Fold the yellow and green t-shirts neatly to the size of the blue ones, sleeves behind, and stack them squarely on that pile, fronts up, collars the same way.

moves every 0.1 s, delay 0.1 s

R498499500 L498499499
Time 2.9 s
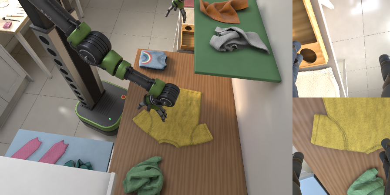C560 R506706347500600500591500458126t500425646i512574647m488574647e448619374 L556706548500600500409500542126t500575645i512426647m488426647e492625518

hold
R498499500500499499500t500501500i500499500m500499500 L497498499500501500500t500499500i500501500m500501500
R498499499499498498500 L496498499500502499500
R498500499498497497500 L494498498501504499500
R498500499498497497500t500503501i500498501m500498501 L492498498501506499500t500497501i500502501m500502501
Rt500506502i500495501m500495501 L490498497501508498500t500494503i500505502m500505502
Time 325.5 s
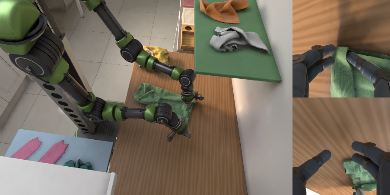C560 R546727329524596514420511559035t500474645i512526646m488525646e435691345 L573735382546586521464540416020t500519644i512482646m488482646e479674429

L500500503t500479491i500517494m500517494
L500500503t500484493i500514495m500514495
L500500503t500490496i500510497m500510497
L501499503m500510497
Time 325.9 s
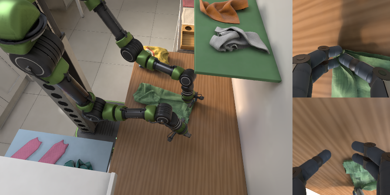C560 R546727329524596514420511559035t500474645i512526646m488525646e435691345 L573735382546586521464540416000t500505639i512493642m488492643e479674429

L501499503t500490496i500509497m500511496
L500499502t500489495i500510496
L499499500m500511495
Lt500488495i500511496m500512495
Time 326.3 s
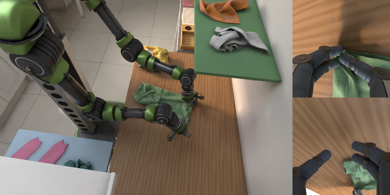C560 R546728329524596514420511559035t500474645i512526646m488525646e435691345 L574735383546586521464540416000t500505640i512494643m488492644e479674429

hold
L499498500m500513495
Lt500487494i500512495
Lt500487493m500514494
L499499501i500513494
Lt500486493m500515494
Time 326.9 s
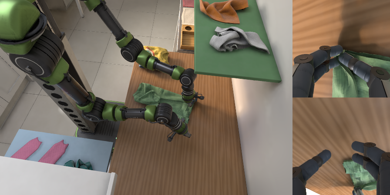C560 R546727329524596514420511559035t500474645i512526646m488525646e435691345 L573735382546586521464540416000t500504641i512494644m488493645e479674429

hold
hold
Li500513494m500515493
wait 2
L499498500t500485492
L498496498
L497494495
L496493492
L495493490
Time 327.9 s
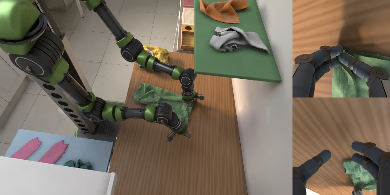C560 R546728329524596514420511559035t500474645i512526646m488525646e435691345 L573734382546586521464540416000t500504641i512494645m488493645e479674429

L494495489501500499500
L493496488
L492497487501501499500
L492498487501502498500
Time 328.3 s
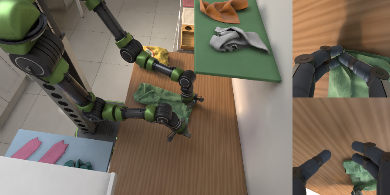C560 R546728329524596514420511559035t500474645i512526646m488525646e435691345 L571733378547586522464541416000t500504641i512494645m488493645e479674427

L492499486
L492501487500502498500
L492502487500502498500
L492503488
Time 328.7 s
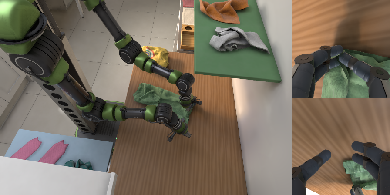C560 R546728329524596514420511559035t500474645i512526646m488525646e435691345 L569733373549584522464543417000t500504641i512494645m488493645e477674425

L493504489501502498500
L495504492
L496503494
hold
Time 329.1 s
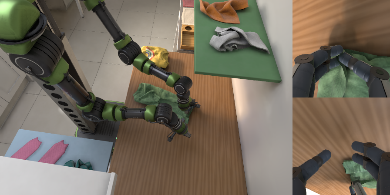C560 R546728329524596514420511559035t500474645i512526646m488525646e435691345 L567734370551583522463544418000t500504641i512494645m488493645e476674424

hold
hold
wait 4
L498499500497501501500t500490495i500510496m500511495
L498498499494501502500t500492497i500508497m500509496
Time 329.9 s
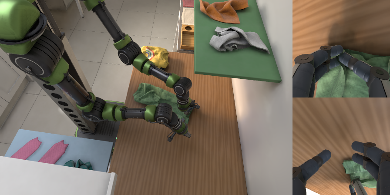C560 R546728329524596514420511559035t500474645i512526646m488525646e435691345 L567734369551583522463544418000t500504641i512494645m488493645e476674423

L498498498492500503500t500496499i500504498m500506498
L498497498492500504500t500504502i500497500m500498500
L498497498492500504500t500510503i500492501m500494501
L497497498491500504500t500511503i500492501m500493501
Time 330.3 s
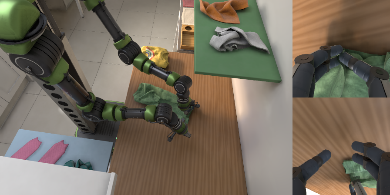C560 R546727329524596514420511559035t500474645i512526646m488525646e435691345 L567734368549586516461537416000t500505642i512493645m488492646e476674425

L497498498491500504500t500511502i500491501m500492501
L497498498491500504500t500506501i500495501
L497498498491500504500t500505500i500495500m500495500
L498498498491500504500t500504500i500496500m500495500
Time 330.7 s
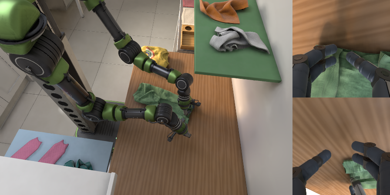C560 R546728329524596514420511559035t500474645i512526646m488525646e435691345 L566734367545589507460527413017t500518645i512484646m488484647e476675427

L498498498491500504500t500504500i500496500
L498498498492500503500m500497500
L498497499494499503500
L498496500496498502500t500501500i500498500
